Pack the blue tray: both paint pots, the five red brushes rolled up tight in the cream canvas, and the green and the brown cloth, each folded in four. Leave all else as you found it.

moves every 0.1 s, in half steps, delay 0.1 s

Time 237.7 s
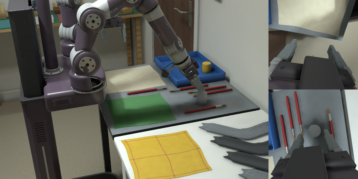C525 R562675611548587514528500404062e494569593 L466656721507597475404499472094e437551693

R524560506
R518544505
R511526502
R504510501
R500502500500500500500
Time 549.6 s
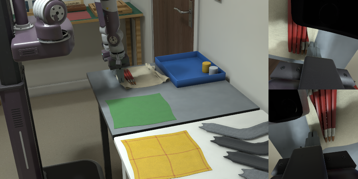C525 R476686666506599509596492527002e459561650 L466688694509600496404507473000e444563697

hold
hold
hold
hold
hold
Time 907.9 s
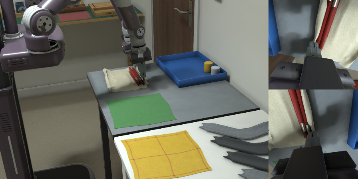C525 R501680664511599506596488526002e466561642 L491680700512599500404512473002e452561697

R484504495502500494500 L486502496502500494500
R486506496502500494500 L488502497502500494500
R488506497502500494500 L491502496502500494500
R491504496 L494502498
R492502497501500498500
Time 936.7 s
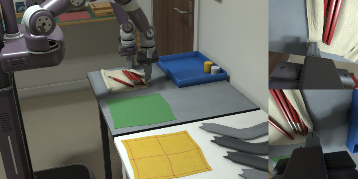C525 R508681663500600503596500527001e471568640 L483688711501600499404500473000e453568705

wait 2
L498500499
hold
L498500499
hold
L498502499
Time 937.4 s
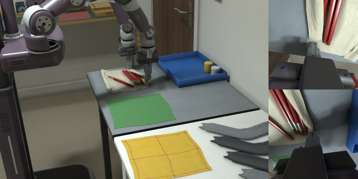C525 R508681663500600503596500527001e471568640 L483688711501600499404500473000e453568705

L500500500
L504500501
L509500501
L511500502
L512500503
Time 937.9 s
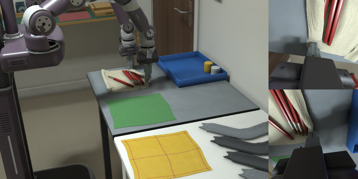C525 R508681663500600503596500527001e471568640 L485688711500600499404500473000e453569706

L512500503500500500500
L512500503
L511500502
L509500504
L512500503
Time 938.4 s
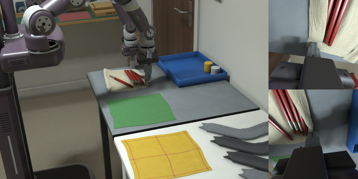C525 R508681663500600503596500527001e471568640 L488688712500600499404500473000e454570706

L512500503
L511500502
L511500502
L512500503
L512500503
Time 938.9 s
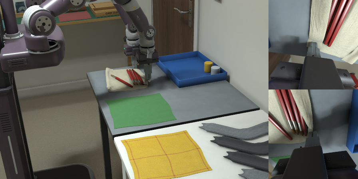C525 R508681663500600503596500527001e471568640 L491688713500600499404500473000e455572706

L509500504
L509500504
L512500503
L511500502
hold
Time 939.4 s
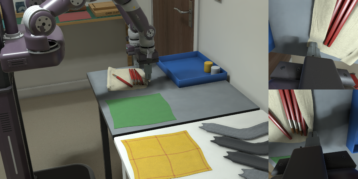C525 R508681663500600503596500527001e471568640 L494688713500600499404500473000e455573707

hold
hold
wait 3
L498496499
R498496499502500501500 L498492499500500500510
R498494499 L500484500500500500506
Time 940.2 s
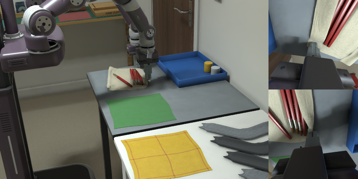C525 R508681663499600503596500527001e471568640 L494688714500600499404500473002e455573707

R497492498 L500474500500500500497
R497490498 L498468499
R497490498 L498468496498500499500
R497490498 L499470490
R497490498 L501472484498500499511
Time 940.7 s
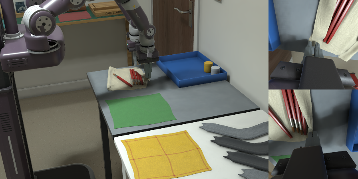C525 R508679662499600504596500527001e470566640 L494682713501600498404500473007e454567706

R497488498 L503474478
R498488496 L503476473498500499505
R498490496 L504480472
R498492496 L500486471498500499503
R498492496 L499490473
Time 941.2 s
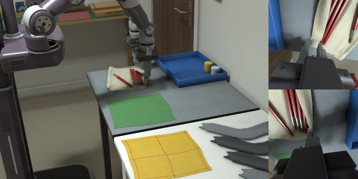C525 R508677662499600504596500527001e470564639 L496676707501600497404501473029e453563702

R498492496 L499494473
R499494497 L499496480
R498496499 L499498487
hold
hold
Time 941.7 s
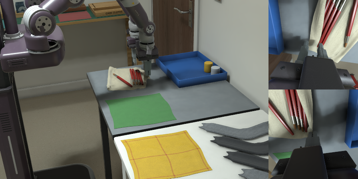C525 R508676661499600504596500527001e470563639 L496675702502600497404501473029e453562700

R498498499
hold
L497498498
L497500498
L494504498
R498500499 L492508497
R500502500 L489512498501500503497
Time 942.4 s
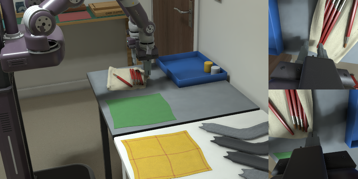C525 R508676661499600504596500527001e470563639 L495676702502600497404501473029e453562699

R500504500 L486516496
R500504500 L486520496
R497504501 L486520496
R497502501 L491520496
R499502502 L494520498
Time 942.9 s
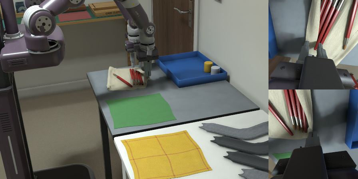C525 R508677661499600504596500527001e470565639 L492681701500600497404499473026e454566699

R499504502 L496520499
L498514499
L498506499
R498498499
L497500501
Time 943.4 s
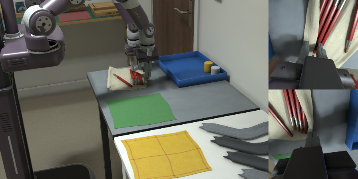C525 R508678662499600504596500527001e470565639 L492685701500600497404499473026e454568699

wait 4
L498498499
hold
L498500499
hold
L498500499
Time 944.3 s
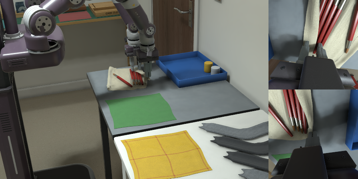C525 R508678662499600504596500527001e470565639 L492685701500600497404499473026e454569699

L498500499500502500496
hold
L498500499500500500497
hold
L498500499500500500496
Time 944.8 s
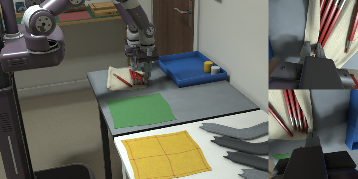C525 R508678662499600504596500527001e470565639 L492686701500600497404499473019e455569699

hold
hold
hold
L497502501501500498497
L497500501
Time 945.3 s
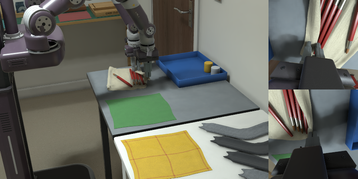C525 R508678662499600504596500527001e470565639 L492686701500600497404499474012e455569699

L498500499500500500497
hold
L497500501500500500497
hold
L497500501500500500506
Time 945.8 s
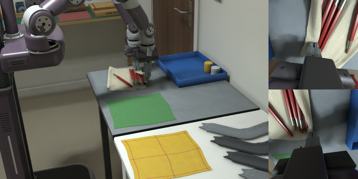C525 R508678662499600504596500527001e470565639 L492686701501600497404500474003e455569699

hold
hold
hold
L498500499500500500497
hold
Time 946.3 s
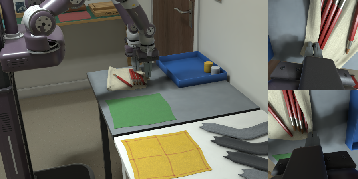C525 R508678662499600504596500527001e470565639 L492686701501600497404500474006e455569699

hold
L498498499
hold
L498500499
hold
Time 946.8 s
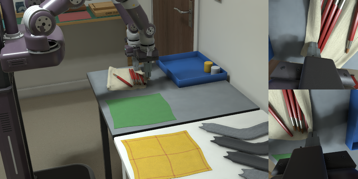C525 R508678662499600504596500527001e470565639 L492686701500600497404500474000e455569699

hold
hold
hold
hold
hold
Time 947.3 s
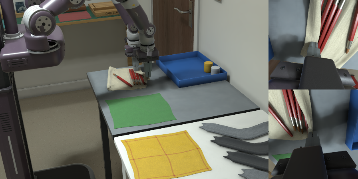C525 R508678662499600504596500527001e470565639 L492686701501600497404500474000e455569699

hold
hold
hold
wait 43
L498494499
L498490499
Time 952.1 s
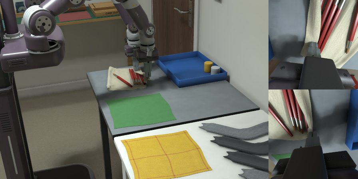C525 R508678662499600504596500527001e470565639 L492685701500600497404500474000e454569699

R498496499498502499500 L500482500498500499500
L500476500497498498507
R497494501 L503472499494498498500
R497494501 L508472495492500497513
R498492499 L513474487486500496500
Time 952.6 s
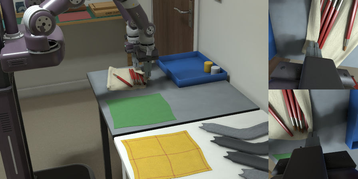C525 R508678662499600503597500526001e470565640 L493680701502600493404500473013e453564700

R498492499 L516478479480500494508
R498494499 L518480476476500494500
R498494499 L521482475476500494505
R498494499 L517486473478500493500
R498494499 L515492469482500495504
